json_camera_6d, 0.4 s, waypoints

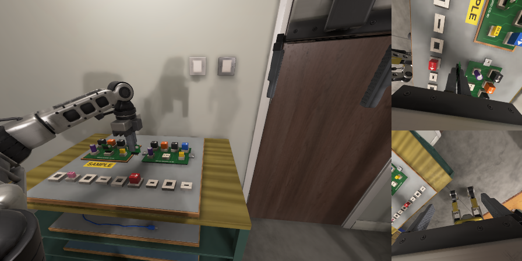R 187 -58 214, 0 91 42, 83 23 -50, 110. L -240 64 521, 0 91 41, 9 -41 91, 5. Base. Camera 405, 0 -91 -42
{"right": {"position": [0.187, -0.058, 0.214], "rotation": [0.551, -0.349, 0.758, 0.834, 0.229, -0.501], "gripper": 0.110}, "left": {"position": [-0.240, 0.064, 0.521], "rotation": [-0.996, -0.035, 0.082, 0.089, -0.411, 0.907], "gripper": 0.005}, "base": [0.000, 0.000, 0.000]}

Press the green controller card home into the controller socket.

{"right": {"position": [0.188, -0.058, 0.214], "rotation": [0.551, -0.348, 0.758, 0.834, 0.230, -0.501], "gripper": 0.110}, "left": {"position": [-0.161, 0.050, 0.572], "rotation": [-0.996, -0.034, 0.083, 0.090, -0.416, 0.905], "gripper": 0.000}, "base": [0.000, 0.000, 0.000]}
